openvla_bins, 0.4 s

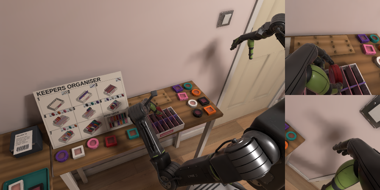R 544 -234 1032, 1 73 69, -54 -58 61, 96, tips 15 -12 123, 21 106 124, 4 106 125, -13 107 122, -28 104 102. L 78 75 992, 68 36 64, 41 53 -74, 30, tips 14 -15 124, 15 -75 125, 7 -45 63, -10 -43 56, -22 -41 51. Base. Camera 1621, -1 -73 -69

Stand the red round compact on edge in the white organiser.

128 128 128 128 128 128 255 128 128 128 128 128 128 128 128 128 128 128 128 128 128 128 126 142 139 128 129 127 40 129 128 129 128 128 128 128 128 128 128 128 128 128 128 128 128 128 128
